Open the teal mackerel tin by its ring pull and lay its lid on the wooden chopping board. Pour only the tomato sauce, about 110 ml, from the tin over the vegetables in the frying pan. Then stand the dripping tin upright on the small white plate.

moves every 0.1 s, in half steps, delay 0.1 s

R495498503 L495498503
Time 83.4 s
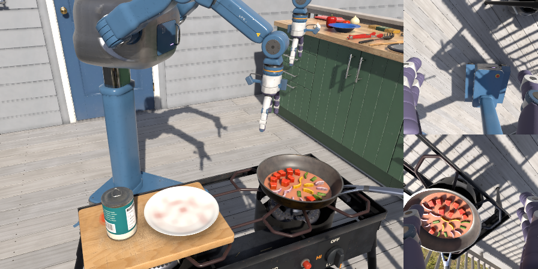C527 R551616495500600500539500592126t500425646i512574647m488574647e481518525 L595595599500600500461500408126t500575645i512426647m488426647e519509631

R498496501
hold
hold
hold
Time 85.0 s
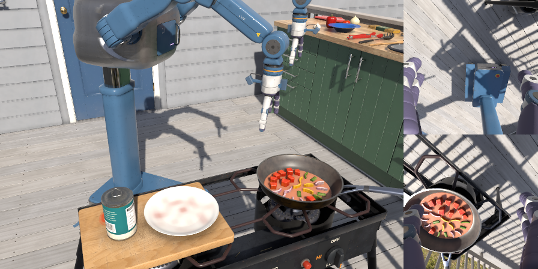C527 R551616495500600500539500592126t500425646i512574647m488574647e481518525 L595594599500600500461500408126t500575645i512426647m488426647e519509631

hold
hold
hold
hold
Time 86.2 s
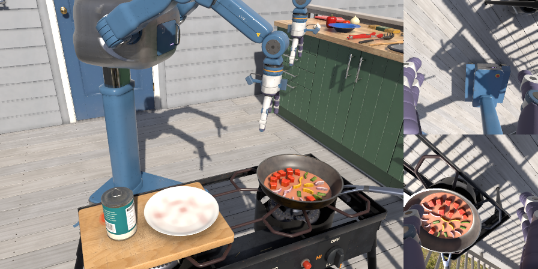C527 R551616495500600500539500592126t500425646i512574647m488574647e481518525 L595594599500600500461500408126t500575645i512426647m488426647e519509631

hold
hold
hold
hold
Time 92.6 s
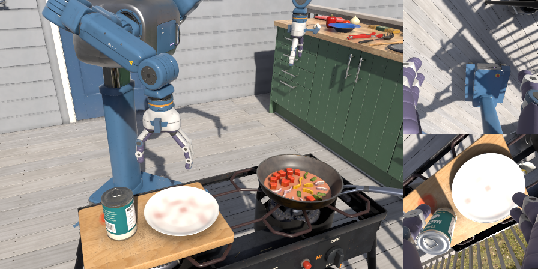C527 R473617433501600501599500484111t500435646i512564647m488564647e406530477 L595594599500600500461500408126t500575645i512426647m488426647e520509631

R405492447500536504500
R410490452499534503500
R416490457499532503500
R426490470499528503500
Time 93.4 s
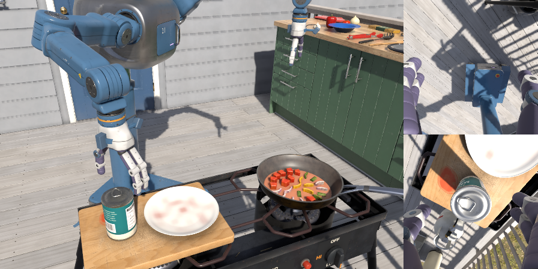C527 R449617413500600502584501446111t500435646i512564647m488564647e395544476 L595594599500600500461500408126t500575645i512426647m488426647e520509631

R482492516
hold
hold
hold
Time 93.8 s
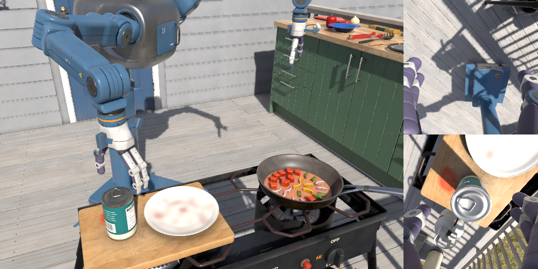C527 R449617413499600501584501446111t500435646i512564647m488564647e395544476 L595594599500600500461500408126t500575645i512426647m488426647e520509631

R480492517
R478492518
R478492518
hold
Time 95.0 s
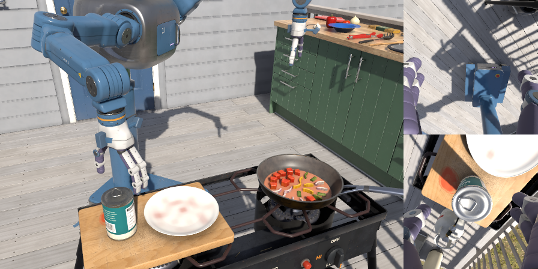C527 R449616413499600501584502446111t500435646i512564647m488564647e395545476 L595594599500600500461500408126t500575645i512426647m488426647e520509631

hold
R475508508t500506500i500495500m500495500
R472524500
R474538499i500495500m500495500
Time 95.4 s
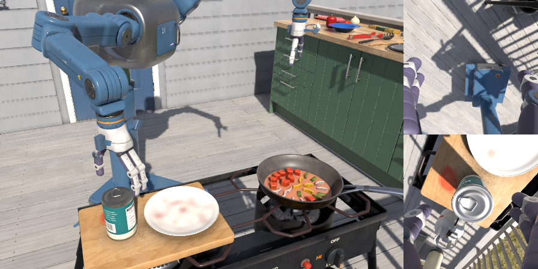C527 R448619412499600502584502446107t500437646i512562647m488562647e395545476 L595594599500600500461500408126t500575645i512426647m488426647e520509631

R478546502i500495500m500495500
R481542507499502498500t500501500i500495500m500495500
R486534511t500497500i500499500m500499500
R486514511t500508501i500493501m500493501
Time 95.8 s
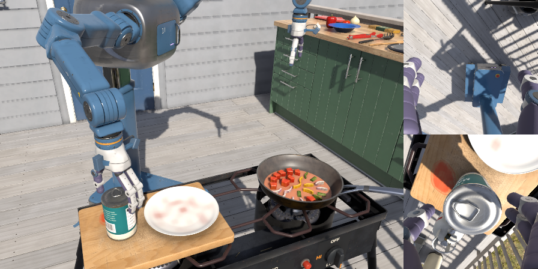C527 R447630410500600502584501445098t500441646i512556647m488556647e400544475 L595594599500600500461500408126t500575645i512426647m488426647e520509631

Rt500503500i500498500m500498500
Rt500507500i500495500m500495500
Rt500515500i500488500m500488500
Rt500502500i500496500m500496500
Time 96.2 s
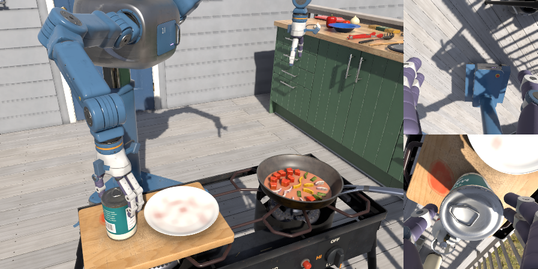C527 R447632410500600501584501445089t500446646i512552647m488552647e402544474 L595594599500600500461500408126t500575645i512426647m488426647e520509631

Rt500500499i500496500m500496500
Rt500497499i500496500m500496500
Rt500501500
Rt500504500
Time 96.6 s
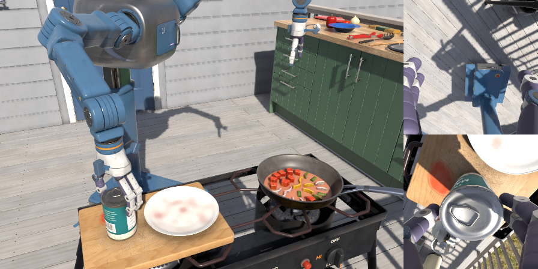C527 R447632410500600501584501445078t500449646i512545647m488545647e402544474 L595594599500600500461500408126t500575645i512426647m488426647e520509631

Rt500506500i500495500m500495500
Ri500495500
Rt500504500m500500499
Rt500503500i500501500m500501500
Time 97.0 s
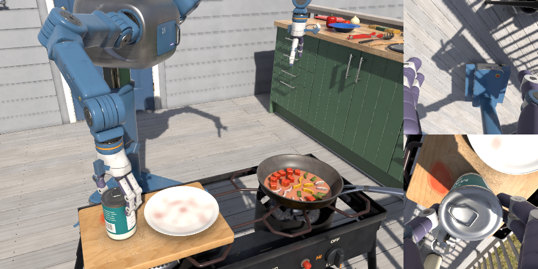C527 R447632410500600501584501445069t500454646i512541647m488542647e402544474 L595594599500600500461500408126t500575645i512426647m488426647e520509631

Rt500505500
Rt500512499i500490499m500490499
Rt500525495i500478496m500479497
Rt500535491i500469493m500470494
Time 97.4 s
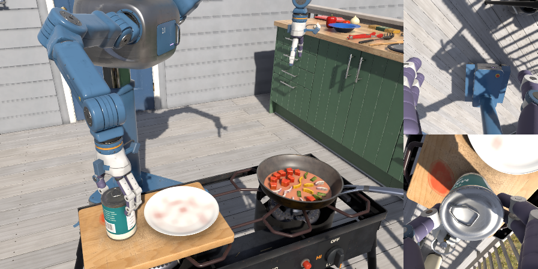C527 R446632410500600501584501445068t500457646i512542647m488543647e402544474 L595594599500600500461500408126t500575645i512426647m488426647e520509631

hold
Rt500536489i500469492m500470493
R485490514
Ri500469493
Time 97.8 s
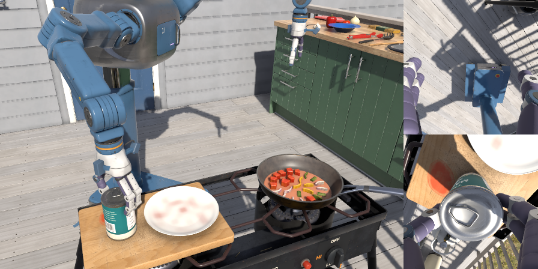C527 R447632410500600501584501445064t500458645i512539647m488540646e402544474 L595594599500600500461500408126t500575645i512426647m488426647e520509631

hold
hold
hold
hold
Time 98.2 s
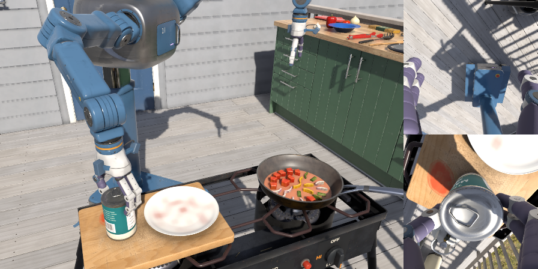C527 R447632410500600501584501445064t500459645i512539647m488540646e401544474 L595594599500600500461500408126t500575645i512426647m488426647e520509631

hold
hold
hold
hold
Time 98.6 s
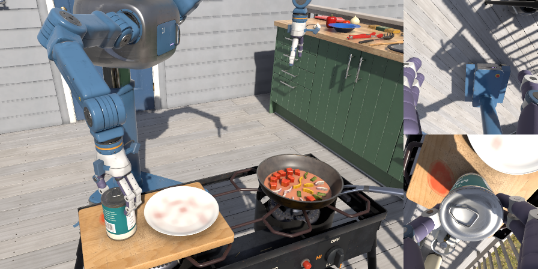C527 R447632410500600501584501445064t500459645i512539647m488540646e401544474 L595594599500600500461500408126t500575645i512426647m488426647e520509631

hold
R486470515 L491502496498496504500
R491450520 L485506490495492510500
R500426531500496500500 L478512483491488517500
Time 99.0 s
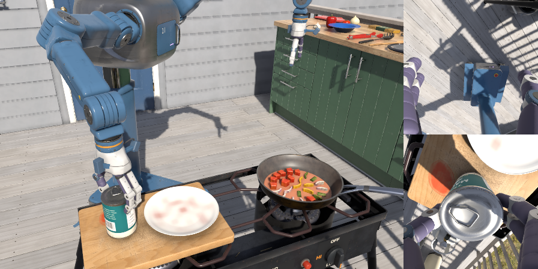C527 R447629410500600501584501445064t500459645i512539647m488540646e401544475 L595595598497600499463498407126t500575645i512426647m488426647e520510631

R510412548501490502500 L475516478489482521500
R526430571501480502500 L468524475489480525500
R540462590500472500500 L466526474489478528500
R545486594500470500500 L464528475487478529500
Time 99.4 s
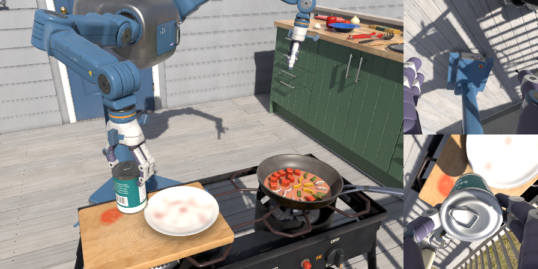C527 R455616419499600501589501455063t500459645i512539647m488540646e395544476 L590599591482598491477487404126t500575645i512426647m488426647e524516629

R548492595502470499500 L458530474488478531500
R548494595502468499500 L455530476488478531500
R551494596502468499500 L454532479488478531500
R554494593502468499500 L453534480489478532500
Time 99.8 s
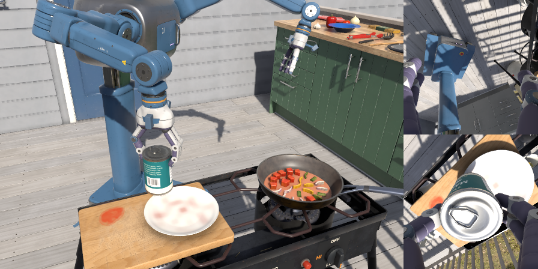C527 R471616437499600500597501478063t500459645i512539647m488540646e397538477 L585603583466591477497475403126t500575645i512426647m488426647e528524629

R558496591502468499500 L452534478489478532500
R559496586503468498500 L452534478489478532500
R561496585503468498500 L450534479489478532500
R562496587502468499500 L449532477489478532500
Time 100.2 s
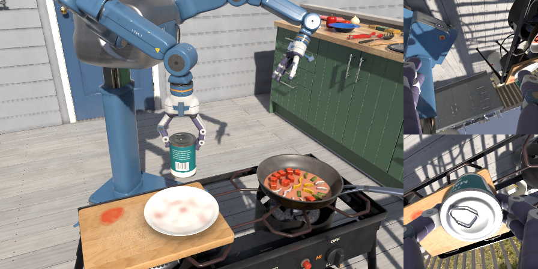C527 R484616453499600500600501499063t500459645i512539647m488540646e412520481 L580608577455582464516468407126t500575645i512426647m488426647e531532628

R563496586499468498500 L452532478488478531500
R566496586501468497500 L452532478488478531500
R568496585501468497500 L453530477488478531500
R570496584501468497500 L455528476488478531500
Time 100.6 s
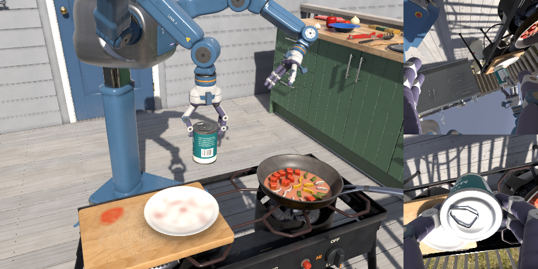C527 R501616473499600500597501526063t500459645i512539647m488540646e435506493 L574613568446566447540464415126t500575645i512426647m488426647e533537628

R571496586501468497500 L458526474488478531500
R572496585501468497500 L460526473489478528500
R572496585501466497500 L462524472488478526500
R573496587502466496500 L462524472486478527500
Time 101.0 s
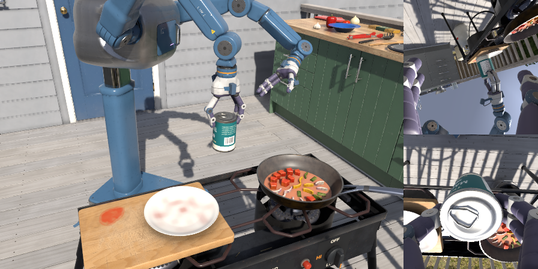C527 R517615491499600499587501549063t500459645i512539647m488540646e456500513 L568618560445549433560467427126t500575645i512426647m488426647e534542627

R572496588502468496500 L465520470486478527500
R572496588501468497500 L467520469488478526500
R574496588501466497500 L467520469488478526500
R571494586503466498500 L468520470487478524500
